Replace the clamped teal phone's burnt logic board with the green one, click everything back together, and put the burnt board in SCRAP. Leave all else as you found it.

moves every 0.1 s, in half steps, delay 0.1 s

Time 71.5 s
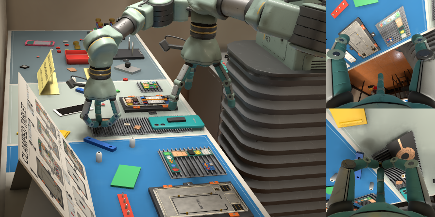C522 R463663607500600500573500568010t500487633i511506633m489506633e502589664 L526614551500600500478500598142t500582647i571459647m429459647e576557502

R503514501500498500500t500503498i496498497m504498497
Rt500499500i501500500m499500500
Rt500497500i502501500m498501500
Rt500496500i503502500m497502500
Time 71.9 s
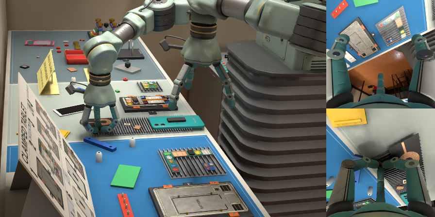C522 R463666606500600500572500570010t500487633i511507633m489507633e503591663 L526614551500600500478500598142t500582647i571459647m429459647e576557502

Rt500496500i504502500m496502500
Rt500498500
Ri501501500
hold
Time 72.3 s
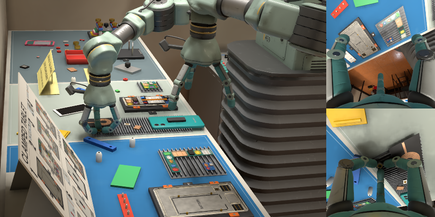C522 R463667606500600500572500570019t500482633i515508633m485508633e503591663 L526614551500600500478500598142t500582647i571459647m429459647e576557502

Rt500501500
hold
Rm501500500
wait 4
R504496505
hold
hold
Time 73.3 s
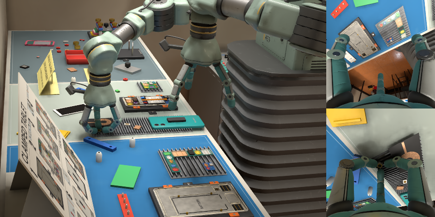C522 R463667606500600500572500570018t500483633i515509633m486508633e503591663 L526614551500600500478500598142t500582647i571459647m429459647e576557502

hold
R503486503
R504474505500502500500t500503500i497498500m503498500
R506460510500508500500t500504497i494496496m506497496
R511456521500516500500t500503500i497498500m502499500
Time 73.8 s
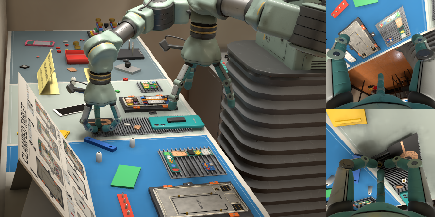C522 R463665607500600500572500569017t500484633i515509633m486508633e503590664 L526614551500600500478500598142t500582647i571459647m429459647e576557502

R521464541500520500500t500505497i494496496m506497496
R531476565500522500500t500499501i501501501m499500501
R543490590500522500500t500499501i501501501
R552494606500522500500m497501502
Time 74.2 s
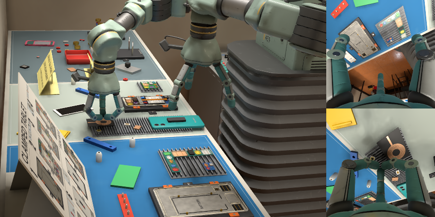C522 R466659613500600500579500561006t500488631i509505631m491505630e500585673 L526614551500600500478500598142t500582647i571459647m429459647e576557502

R556496617499522498500
R560496620499522498500
R560498620499522498500e514510626
R558498617500522500500
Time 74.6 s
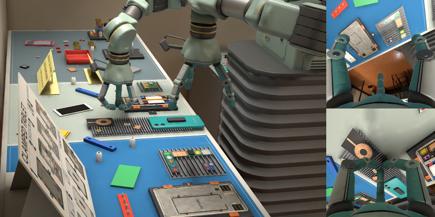C522 R475658633500600500587500549011t500487633i511507632m488506632e499584698 L526614552500600500478500598142t500582647i571459647m429459647e577557502

R552498606500522500500
R544500592502522499500
R533504566501522497500
R522508543501522497500
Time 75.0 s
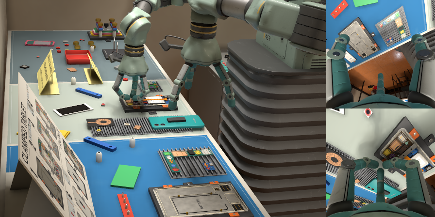C522 R485658652499600500593501537011t500487633i511507632m488506632e504585719 L526614552500600500478500598142t500582647i571459647m429459647e577556502

R513518521499518498500
R506524509500514500500
R503526503
R501522502
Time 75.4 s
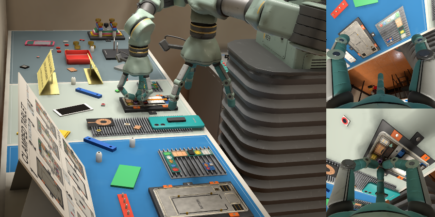C522 R488661658500600500597500525011t500486633i511507632m488506632e506587724 L526614552500600500478500598142t500582647i571459647m429459647e576557502

hold
R503506501
hold
Rt500505500i496498501m504498501
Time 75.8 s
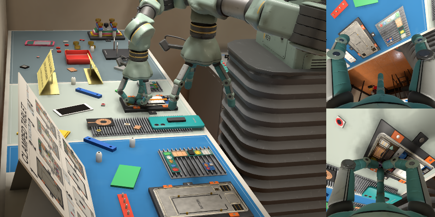C522 R488664658500600500597500524011t500486633i511507632m488506632e506589724 L526614552500600500478500598142t500582647i571459647m429459647e576556502

hold
Rt500500499
Rt500499499i496497500m504497500
Ri496497500m505497500
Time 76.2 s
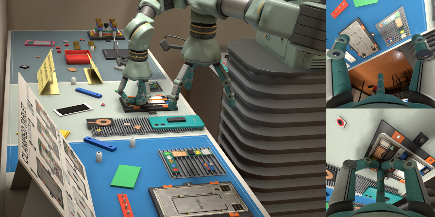C522 R487664658500600500597500524005t500488633i508505633m492504633e506589724 L526614551500600500478500598142t500582647i571459647m429459647e576556502

Rt500504498i496498497m504498497
Rt500511493i488494490m511495490
Rt500517488i482491482m518491482
Rt500518486i479489479m520489479
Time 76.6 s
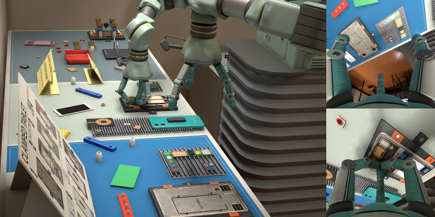C522 R488664658500600500597500524004t500488633i508504633m492504633e506589724 L526614552500600500478500598142t500582647i571459647m429459647e576556502

Rt500517487
hold
hold
hold
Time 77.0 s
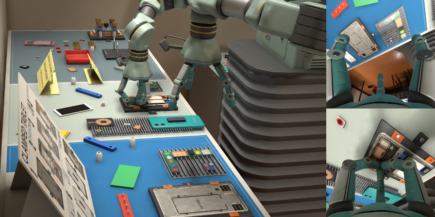C522 R488664658500600500597500524004t500489633i508504633m492504633e506589724 L526614552500600500478500598142t500582647i571459647m429459647e576556502

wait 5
R503498501
R503496501
R503492501
R503488501
R503484501
R503484503
R503482501
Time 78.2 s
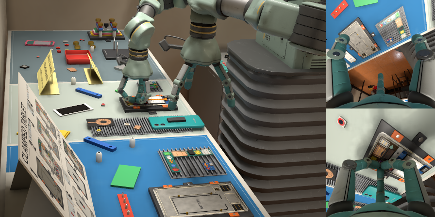C522 R488663658500600500597500524003t500489633i508504633m492504633e506588724 L526614552500600500478500598142t500582647i571459647m429459647e576556502

R501474502
R501474502
R501482502
hold
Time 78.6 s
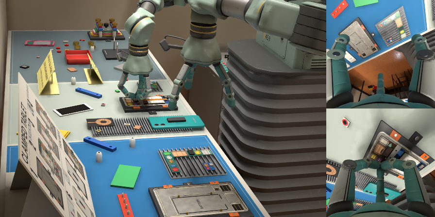C522 R488659658500600500597500524003t500489633i508504633m492504633e506586724 L526614552500600500478500598142t500582647i571459647m429459647e576556502

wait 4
R502498499
hold
hold
hold
R501498497
R503496492t500516488m521489479
